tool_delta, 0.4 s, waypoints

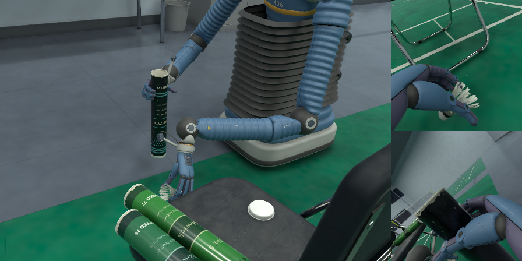R -88 659 1432, 38 0 -92, -92 0 -38, 72, tips 15 -4 143, 23 83 142, 6 84 142, -11 86 138. L -40 897 1100, -45 89 -11, -48 -14 87, 56, tips 17 -10 144, 25 -83 143, 7 -77 144, -11 -103 137. Camera 1080, 3 50 86, 100 -7 0

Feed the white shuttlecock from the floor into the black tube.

R560498497500498500486t499511502i499490499m500496500r500496500 L510582420477522518486t501497501i500505500m500503499r500500500
